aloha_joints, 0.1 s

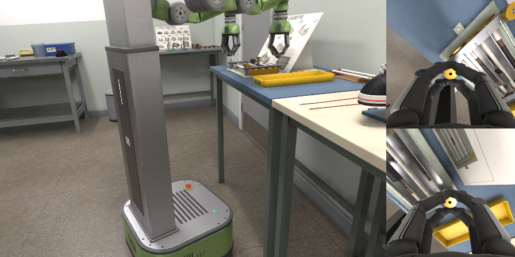R joints -14 1 73 27 135 127 -160, 551 -83 916, 0 0 -100, 62 -79 0, 0, tips 19 -4 145, 18 3 146, -18 2 144, -18 -4 145. L joints -2 -24 86 44 50 -134 165, 484 187 916, 1 0 -100, 40 -92 0, 0, tips 19 4 146, 18 -3 146, -18 -5 146, -18 2 144. Torso joints 732. Base. Camera -435 -1000 1055, 46 82 -35, 86 -51 -6
[-0.027, -0.417, 1.504, 0.766, 0.868, -2.339, 2.877, 0.00, 0.019, 0.004, 0.146, 0.018, -0.003, 0.146, -0.018, -0.005, 0.146, -0.018, 0.002, 0.144, -0.239, 0.024, 1.278, 0.476, 2.355, 2.218, -2.785, 0.00, 0.019, -0.004, 0.145, 0.018, 0.003, 0.146, -0.018, 0.002, 0.144, -0.018, -0.004, 0.145, 0.732, 0.000, 0.000, 0.000]

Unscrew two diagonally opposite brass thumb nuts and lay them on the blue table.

[-0.027, -0.417, 1.505, 0.764, 0.868, -2.340, 2.877, 0.00, 0.018, -0.004, 0.142, 0.018, 0.008, 0.141, -0.018, 0.005, 0.141, -0.018, -0.006, 0.141, -0.239, 0.023, 1.279, 0.476, 2.354, 2.219, -2.785, 0.00, 0.018, 0.003, 0.142, 0.018, -0.007, 0.140, -0.018, -0.006, 0.140, -0.018, 0.006, 0.140, 0.732, 0.000, 0.000, 0.000]
